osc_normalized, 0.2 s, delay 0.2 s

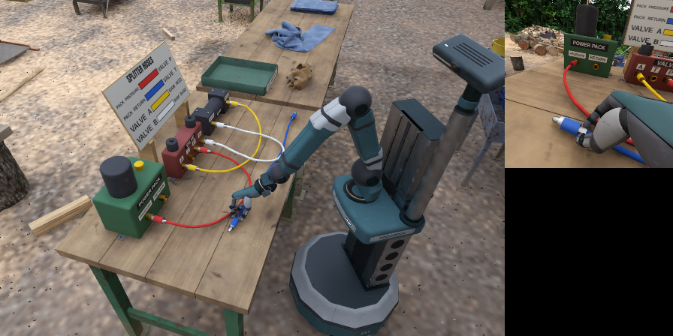R 567 3 838, 33 41 -85, 78 -62 0, 5, tips 15 32 125, 16 60 126, 6 44 74. Base. Camera 715 839 1872, -18 -71 -68, -97 24 0

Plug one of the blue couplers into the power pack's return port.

[0.000, 0.000, 0.000, 0.000, 0.000, 0.000, 0.99, 0.013, 0.141, -0.060, 0.022, -0.131, -0.065, 0.000, -0.002, -0.019, 0.000, 0.000, 0.000]
